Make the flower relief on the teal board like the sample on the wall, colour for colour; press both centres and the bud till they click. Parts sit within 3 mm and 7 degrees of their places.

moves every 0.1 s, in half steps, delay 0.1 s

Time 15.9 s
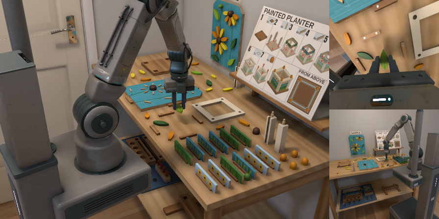C529 R512668563500600500599500510025e487545508

R470494534500564500500
R468498534500564502500
R470500534500566502500
R468500534500566500500
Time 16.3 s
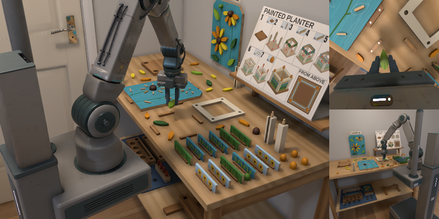C529 R505666569500600500594500465025e481545513

R468502536500566500500
R468502536502566500500
R470502534502564500500
R470500532500564500500e483506524
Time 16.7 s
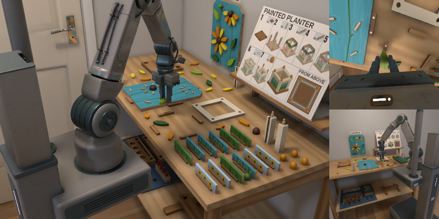C529 R499667577500600500567500426025e477545519

R470502534500566502500
R470502536500566502500
R468504534500566500500
R468504534500566500500
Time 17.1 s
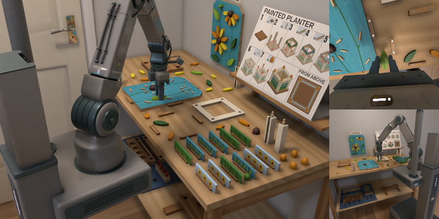C529 R493667583500600500527500404025e473547524

R470506534502564500500
R466510538502562500500
R463514541500558500500
R466524536500542500500
